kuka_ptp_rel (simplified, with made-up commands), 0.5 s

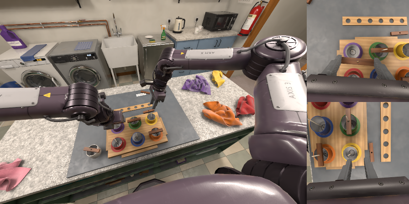R joints 112 37 -116 95 -63 25 -121, 519 -123 142, -2 26 -97, 100 5 -1, 29. L joints 118 33 -115 126 -66 -12 -5, 459 91 145, 42 -5 -90, -10 -99 1, 79. Torso joints 749. Base. Camera 133 -21 599, 65 -18 -73, -26 -96 0

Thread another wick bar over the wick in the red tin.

R: PTP_REL {A1 -8.86, A2 -7.89, A3 -3.94, A4 -16.62, A5 5.64, A6 1.27, A7 -8.09}
L: PTP_REL {A1 1.14, A2 -1.74, A3 0.58, A4 12.72, A5 -5.45, A6 -2.82, A7 19.42}
L: GRIP(69.2)
